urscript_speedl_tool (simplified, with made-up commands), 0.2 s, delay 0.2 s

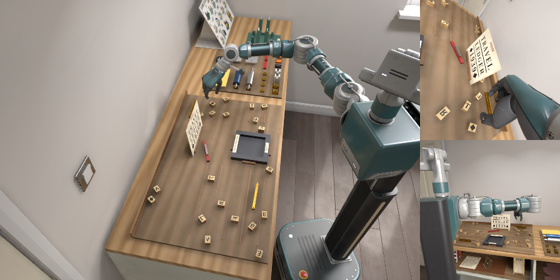R -14 1023 1186, -9 99 11, -79 0 -62, 27, tips 15 17 124, 16 73 125, 6 44 74, -10 40 66, -21 39 59. Base. Camera 2030, -2 75 66, 100 2 0

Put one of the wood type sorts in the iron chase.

speedl(in_tool([0.014, 0.001, 0.080, 0.00, -0.08, 0.00]), a=5)
rq_move(199)
set_thumb([0.000, 0.005, 0.001])
set_index([0.000, 0.001, 0.002])
set_middle([0.000, 0.000, 0.005])
set_ring([-0.005, 0.000, 0.001])
set_little([-0.006, -0.001, 0.001])
set_base([0.000, 0.000, 0.00])
